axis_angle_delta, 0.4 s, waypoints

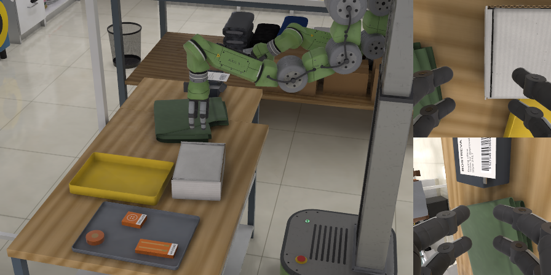R 456 -140 152, 79 -1 -61, -61 1 -79, 22, tips 18 -19 147, 18 19 147, -18 19 147, -18 -19 147. L 510 298 153, 0 0 -100, -12 99 0, 58, tips 19 37 147, 18 -37 147, -18 -37 147, -18 37 147. Base. Camera 57 2054 1141, 20 -84 -50, -97 -23 -1

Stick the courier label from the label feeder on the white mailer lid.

right position: 0.1 0.0 0.0; rotation: -0.92 0.35 -0.17 0.1; gripper: 2.3; thumb: 0.0 0.1 0.0; index: 0.0 0.0 0.0; middle: 0.0 0.1 0.0; ring: 0.0 0.0 0.0
left position: 0.1 0.0 -0.1; rotation: -0.96 0.28 -0.01 0.2; gripper: 5.8; thumb: 0.0 0.0 0.0; index: 0.0 0.0 0.0; middle: 0.0 0.0 0.0; ring: 0.0 0.0 0.0
base: 0.0 -5.1 0.1
